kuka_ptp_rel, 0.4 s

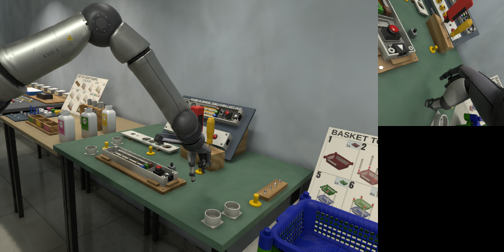R joints 131 23 -21 91 -101 23 63, 538 -370 84, 2 -10 -100, 97 23 -1, 38, tips 12 5 105, 12 73 106, 6 37 62, -8 34 55. Torso joints 763. Base. Camera -62 -843 433, 73 63 -26, 67 -74 5

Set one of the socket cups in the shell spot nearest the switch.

PTP_REL {A1 -4.99, A2 -2.85, A3 -5.22, A4 -5.30, A5 4.60, A6 -5.83, A7 23.12}
GRIP(38.0)
